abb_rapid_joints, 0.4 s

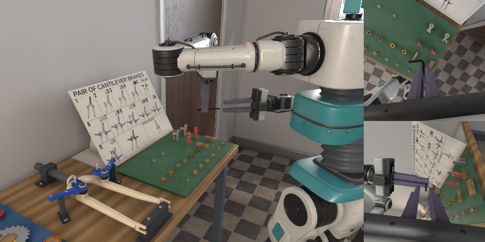R joints 40 19 -78 97 140 -10 -7, 373 219 160, 12 99 0, 0 0 -100, 22. L joints 79 70 -76 120 89 -95 127, 383 313 157, 0 0 -100, 98 -20 0, 5. Torso joints 386. Base. Camera -550 754 513, 87 -32 -37, -34 -94 1
T_ROB_R: MoveAbsJ [39.8,18.5,-78.2,96.8,139.8,-9.9,-7.2], vmax, fine, tool0;
T_ROB_R: g_MoveTo 22.2;
T_ROB_L: MoveAbsJ [78.9,70.2,-76.0,119.7,88.6,-94.8,127.4], vmax, fine, tool0;
T_ROB_L: g_MoveTo 4.8;
Set_torso [385.6];
Set_base [0.0,0.0,0.0];

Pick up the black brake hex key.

T_ROB_R: MoveAbsJ [40.6,13.4,-78.8,92.2,138.8,-9.1,-6.5], vmax, fine, tool0;
T_ROB_L: MoveAbsJ [79.2,70.2,-75.6,119.2,89.1,-95.5,131.7], vmax, fine, tool0;
T_ROB_L: g_MoveTo 0.0;
